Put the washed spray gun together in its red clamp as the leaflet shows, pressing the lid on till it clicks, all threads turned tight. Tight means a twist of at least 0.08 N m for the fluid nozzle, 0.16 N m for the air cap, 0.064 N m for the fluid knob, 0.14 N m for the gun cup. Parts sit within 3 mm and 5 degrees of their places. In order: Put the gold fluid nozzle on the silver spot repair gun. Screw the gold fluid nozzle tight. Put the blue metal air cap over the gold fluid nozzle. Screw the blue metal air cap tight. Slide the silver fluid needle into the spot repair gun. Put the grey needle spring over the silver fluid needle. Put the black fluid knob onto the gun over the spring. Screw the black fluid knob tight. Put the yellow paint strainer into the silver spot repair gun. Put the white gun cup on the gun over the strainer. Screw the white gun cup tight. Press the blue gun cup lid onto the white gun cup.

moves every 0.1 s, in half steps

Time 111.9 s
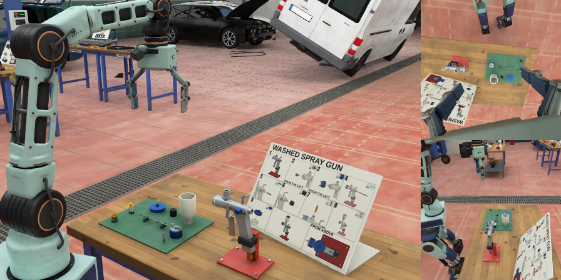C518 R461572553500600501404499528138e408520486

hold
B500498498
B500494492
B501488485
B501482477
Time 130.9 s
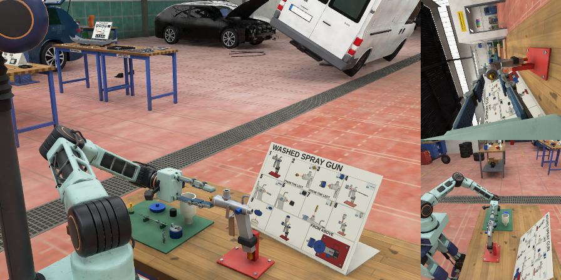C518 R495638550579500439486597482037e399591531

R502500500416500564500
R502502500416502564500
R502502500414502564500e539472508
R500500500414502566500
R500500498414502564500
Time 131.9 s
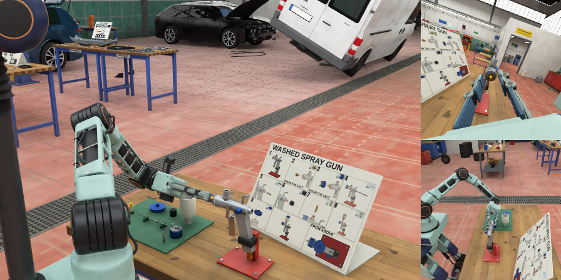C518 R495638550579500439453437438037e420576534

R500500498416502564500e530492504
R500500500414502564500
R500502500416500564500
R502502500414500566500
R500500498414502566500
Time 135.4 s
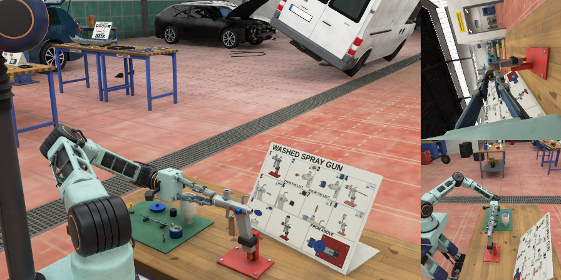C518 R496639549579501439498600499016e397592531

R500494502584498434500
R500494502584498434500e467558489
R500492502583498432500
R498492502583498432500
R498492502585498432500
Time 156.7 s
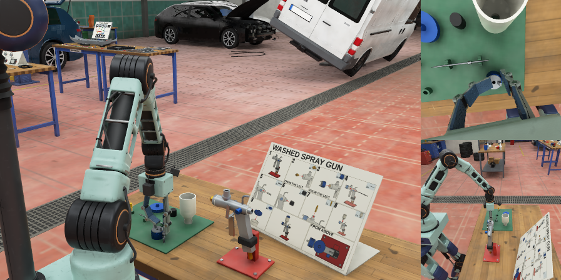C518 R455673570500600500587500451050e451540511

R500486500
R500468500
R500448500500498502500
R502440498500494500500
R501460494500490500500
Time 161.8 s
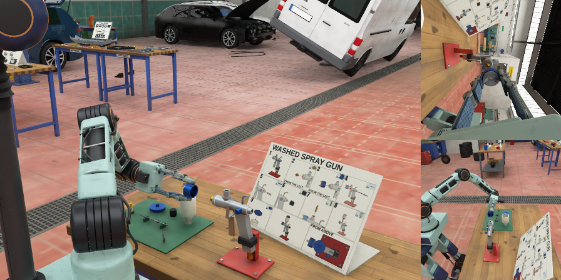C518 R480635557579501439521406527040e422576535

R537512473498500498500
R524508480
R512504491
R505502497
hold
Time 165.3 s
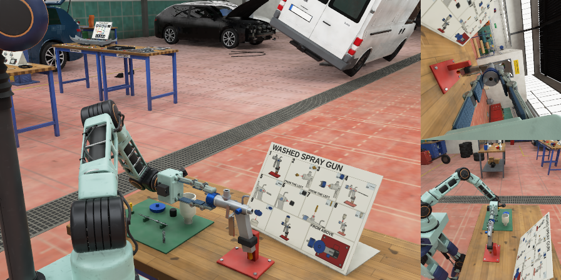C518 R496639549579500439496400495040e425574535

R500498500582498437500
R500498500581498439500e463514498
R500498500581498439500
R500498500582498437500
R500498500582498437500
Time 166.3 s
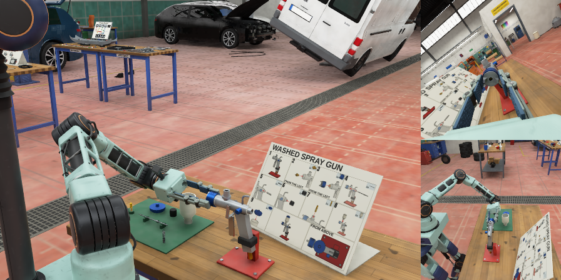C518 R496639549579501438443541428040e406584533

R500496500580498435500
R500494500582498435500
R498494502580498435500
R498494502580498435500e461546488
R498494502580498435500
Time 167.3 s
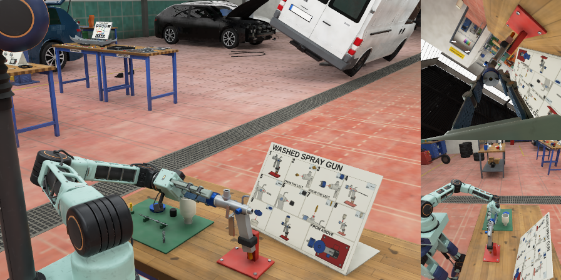C518 R496639549579502438543571556040e389607528

R498494502579498433500
R498494502577498434500
R498496502572498439500
R498496502547498461500
R498496502515498484500
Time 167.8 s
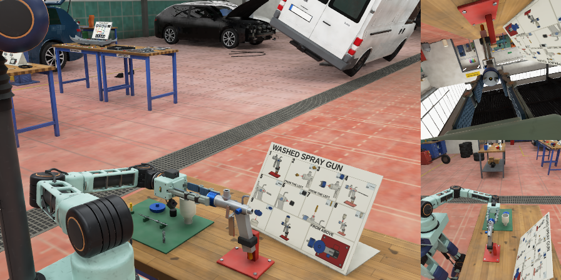C518 R497639548579501439561504579040e386621525

hold
hold
R500500500500500500500
hold
hold
hold
R500500500500500500500
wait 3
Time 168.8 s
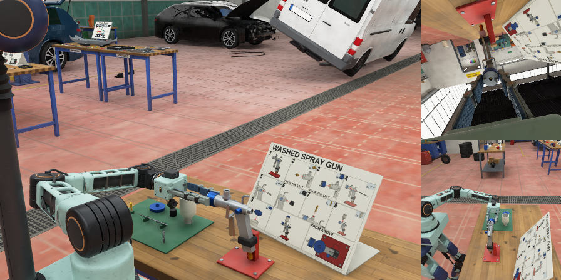C518 R497639548579501439561503579040e386621525

R500500500500500500521
hold
hold
hold
R500500500491500506500
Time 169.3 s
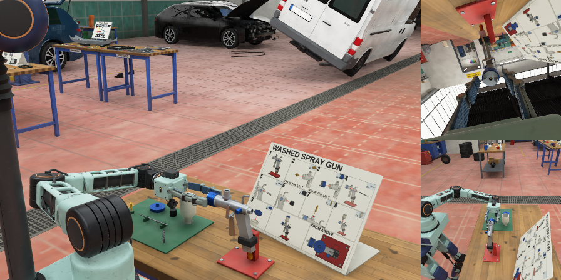C518 R497639548579501439561503579061e386621525

R500498500459500528500
R498496502429500551500
R498498502419500561500
R500500500416502564500
R502500500416502564500
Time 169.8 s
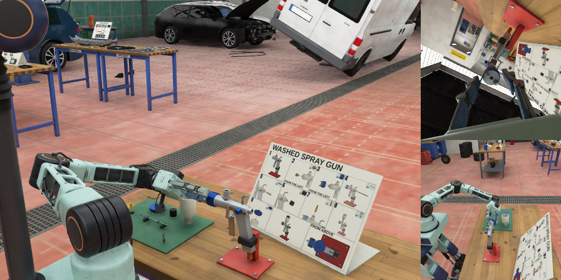C518 R496639549579499439540576551061e389609527

R502500500418502563500e521448512
R500500500418502563500
R500502500418502563500
R500500500418502563500
R500500500417502561500
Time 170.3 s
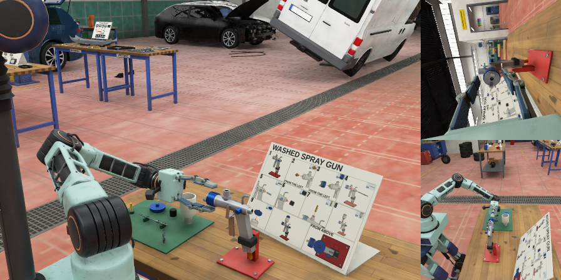C518 R496638549580500439483596478061e396594530

R500500500417502561500
R500502500418502563500e533466509
R502502500418502563500
R502502498418502563500
R502500498416502564500
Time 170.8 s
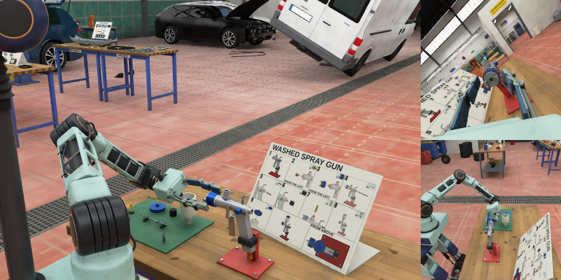C518 R496639549579500439442531424061e405584533

R500500500418502563500
R500500500418502563500
R500502500418502563500e532484505
R500502498416502564500
R500500500418500563500
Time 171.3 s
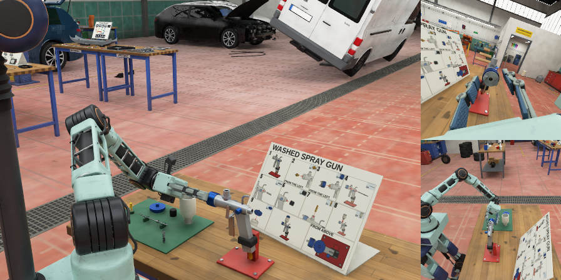C518 R496639549579500439452438438061e415578534

R502500500416500564500
R502500498418502563500
R500502500417502561500
R500500500425500558500
R500500500454500535500
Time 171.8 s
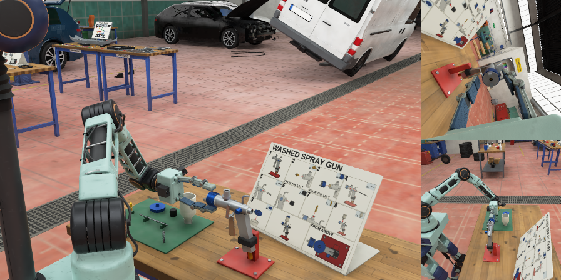C518 R496638549580500439500400500061e425574535

hold
hold
R500500500500500500460
R500500500500500500460
R500500500500500500460
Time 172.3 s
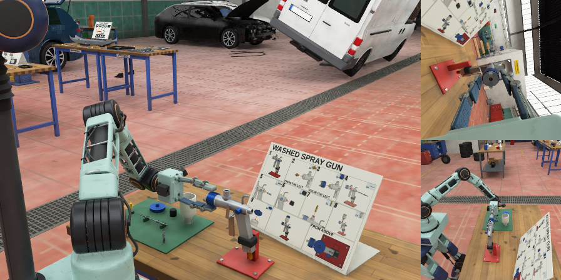C518 R496638549580500439502400503046e426574535

R500500500502500500460
R500500500500500500460
R500500500500500500500
R500500500509500494500
R500500500539500471500e477506499
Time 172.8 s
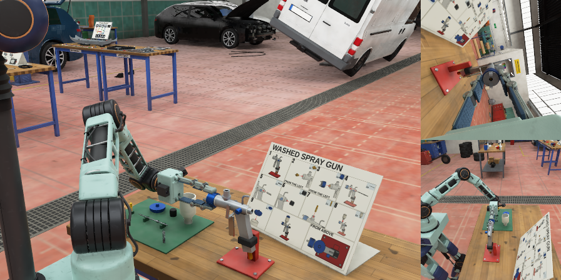C518 R496639549579500439498400497040e426574535

R502500500568500448500
R500498500581500439500
R500498500584498436500
R500498500584498436500
R500498500584498436500e460518497
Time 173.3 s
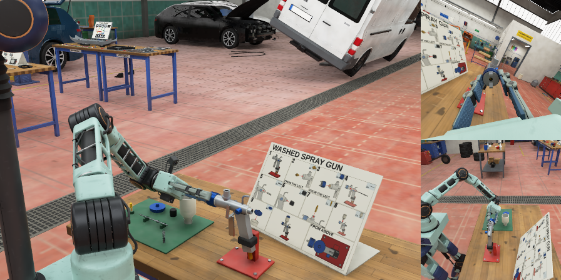C518 R496639549579500439449445434040e417577534

R500498500582498437500
R500498500582498437500
R500498500582496435500
R500498500582496435500e457528493
R500496502582496435500
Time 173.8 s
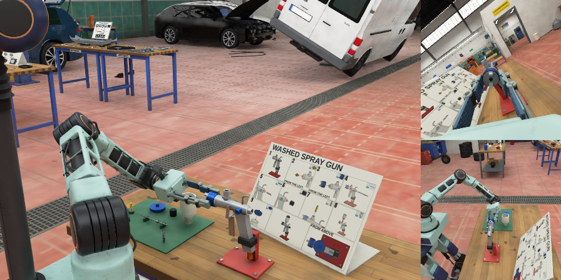C518 R496639549579500438443539428040e407583533

R500496502580496437500
R500496502580496435500e459536491
R500496502583496432500
R500496502582498435500
R500496502580498435500e463550490
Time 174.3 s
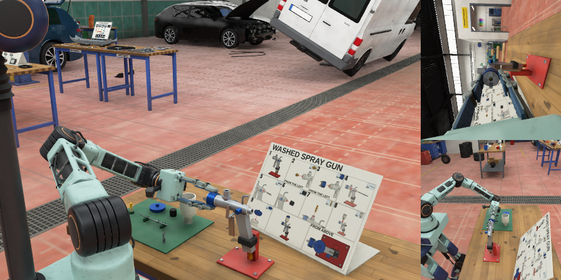C518 R496639548579501438487598485040e398592531

R500494502581498433500
R500494502581496433500
R500494502581496433500
R500494502581498433500
R500494502582498435500
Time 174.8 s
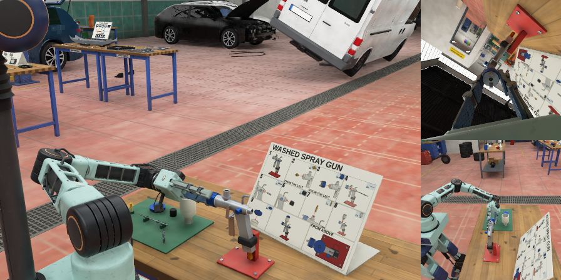C518 R496639548579501438543570557040e390606528

R500494502580498435500e478568482
R500492502579498433500
R500492502572498439500
R498492502543498462500
R498492502513498485500
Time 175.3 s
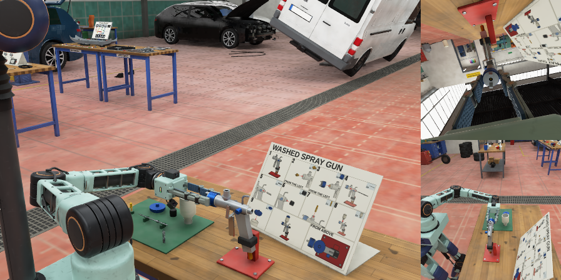C518 R497639548579502438562504579040e387620525

hold
hold
R500500500500500500500
hold
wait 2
R498500500498500500521
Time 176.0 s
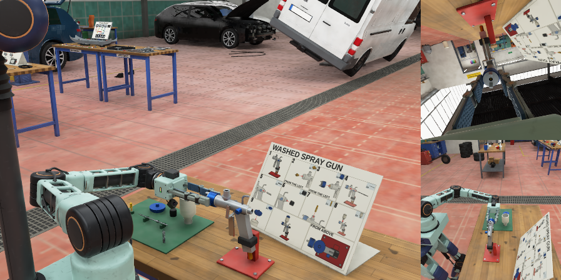C518 R497639548579502438562503579040e387620525

hold
hold
hold
R502500500494500501500
R502498500466498522500
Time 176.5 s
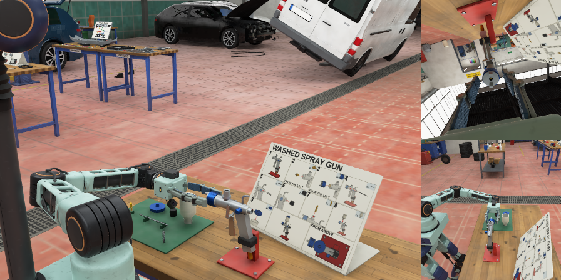C518 R496639549579501438562505579061e387620525

R500496502435500547500
R500494502421500561500
R500498502418502563500
R500500498417502561500
R500502500417502561500e521452512
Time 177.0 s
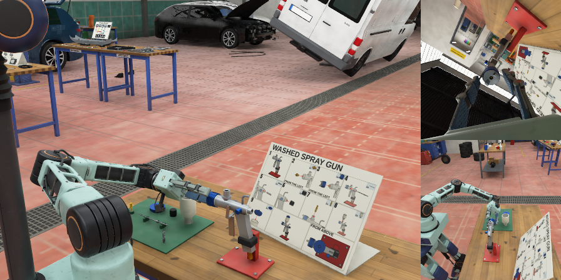C518 R496639549579500439537580547061e390606528

R500500500418502563500
R502500500418502563500
R502500500418502563500
R500502500418502563500e531458510
R500500500418502563500
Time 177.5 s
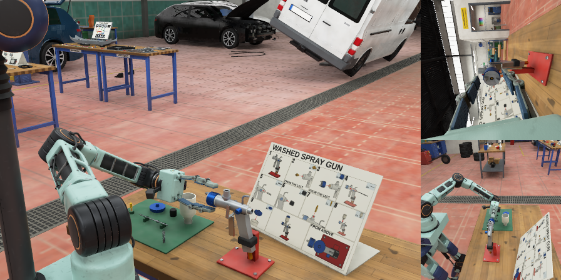C518 R497639549579500439481595474061e397592531

R500500498416502564500
R502500500417502561500
R500500500418502563500
R500502500418502563500e534472505
R502502498418502563500
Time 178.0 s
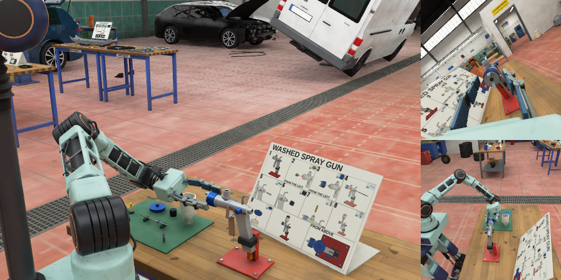C518 R496639549579500439441525423061e407583533

R502500498418502563500
R502500500418502563500
R500502500418502563500
R500502500418500563500e531484503
R500500500418500563500
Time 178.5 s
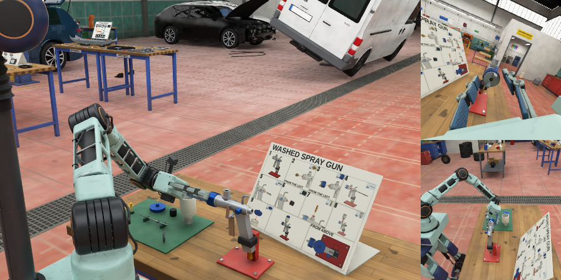C518 R497639549579500439455433441061e418577534

R500500498417502561500
R500502500417502561500
R500500500421500561500
R500500500448500540500
hold
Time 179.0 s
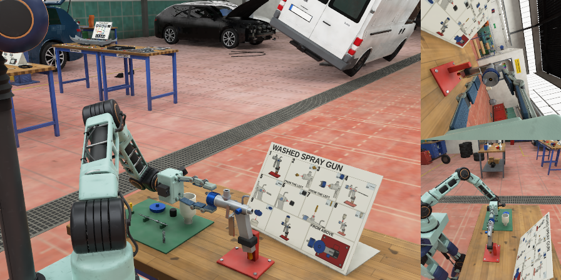C518 R496638549580500440501400502061e426574535

R500500500497500503500
R500500500500500500460
R500500500502500500460
R500500500502500500460
R500500500500500500460
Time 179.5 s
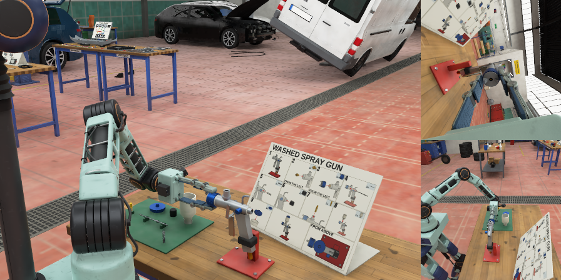C518 R496639549580500440502400503041e426573535

R500500500500500500490
R500500500500500500490
R500500500503500497490
R500500500532500477500
R500500500563500451500e467512499
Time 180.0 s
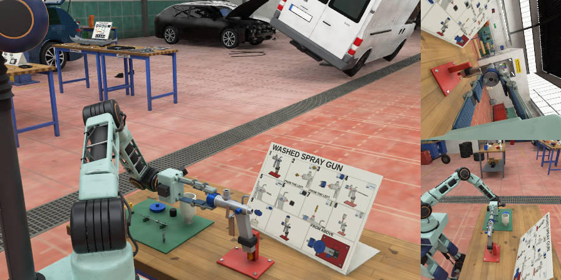C518 R496639549580500439495400493040e426574535

R500500500579500439500
R500498500584498436500
R500498500584498434500
R500498500584498436500
R500498500584498436500
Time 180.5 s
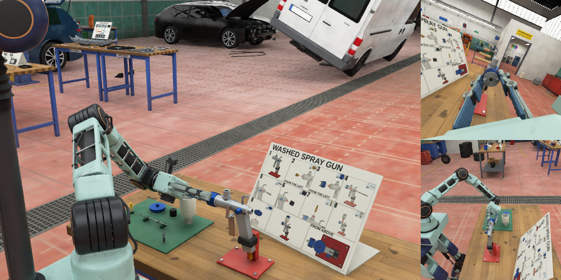C518 R496639549579500439447450432040e416578534

R500498502582498437500e458522495
R500498502582498437500
R500498502584496434500
R500498502584496434500
R502498502582496435500
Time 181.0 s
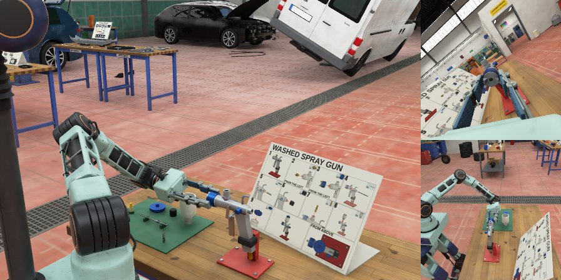C518 R496639548579501438444545430040e406584533

R502496502580496435500e457538491
R503496503582496435500
R501496504582496435500
R501496504580496435500
R501496504579496433500e462552488
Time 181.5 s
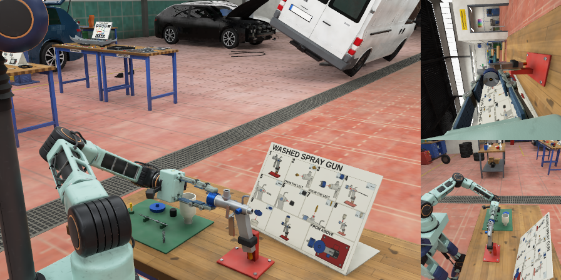C518 R496639548579501438491599490040e397594531

R501494504581496433500
R501494504581496433500
R501494504579498433500e475562489
R501494504581498433500
R501492504579496433500
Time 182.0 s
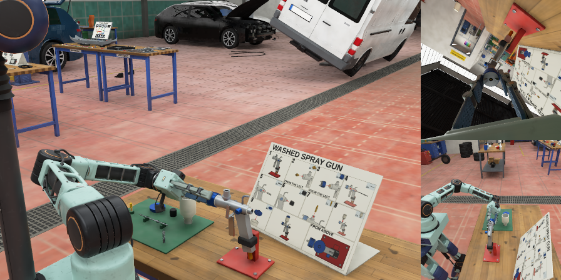C518 R497639548579502438546565560040e389608528

R501492504579496433500
R501492504576498436500e486566483
R501492504548498459500
R501492504516498482500
R501492504501498494500
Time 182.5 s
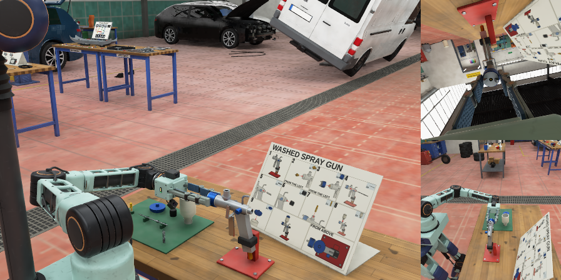C518 R497640548579502438562504579040e387620525

hold
R500500500500500500500
hold
hold
hold
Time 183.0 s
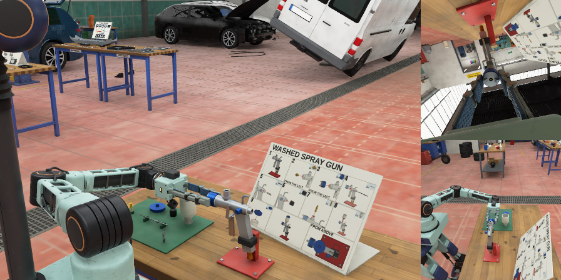C518 R497640548579502438562503579040e387620525

R500500500498500500521
hold
hold
hold
hold
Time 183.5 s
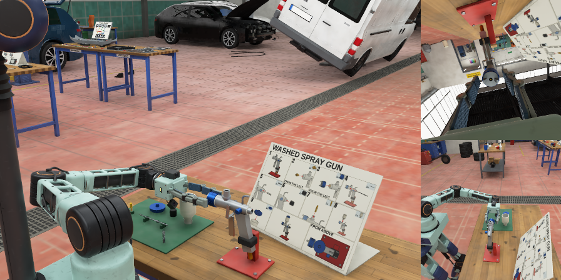C518 R497639548579502438562504579061e387620525

R500498500473498516500
R500494502440498542500
R501494504421500559500
R500498502418502563500
R500500500416502564500
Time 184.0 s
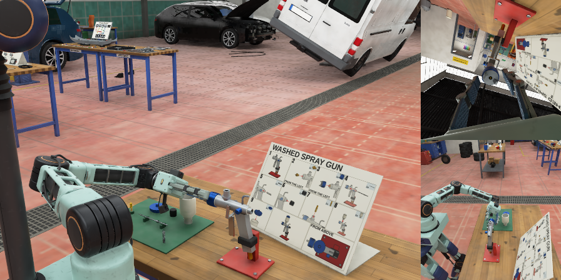C518 R497639549579500439547564561061e389609527

R500500500417502561500e521450512
R502500500418502563500
R502500500418502563500
R500500500417502561500
R500500500418502563500
